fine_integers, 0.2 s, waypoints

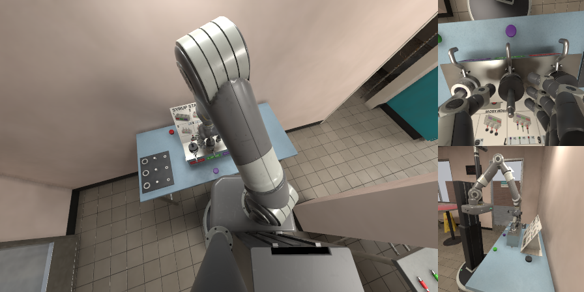R 430 205 169, 0 0 -100, -16 99 0, 63, tips 0 -44 176, 30 42 178, 0 42 178, -30 42 178. Base. Head 0 63. Camera 2 157 944, 45 0 -89, -1 -100 0
43011,20484,16891,-2583,31292,-6,6286,0,-4403,17615,3034,4167,17794,0,4213,17778,-3034,4175,17800,0,0,0,-77,11023

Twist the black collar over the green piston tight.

43134,20484,16864,-9799,29828,12,6382,0,-4441,17618,3034,4197,17799,0,4222,17771,-3034,4187,17804,2,2,-1,-72,11022
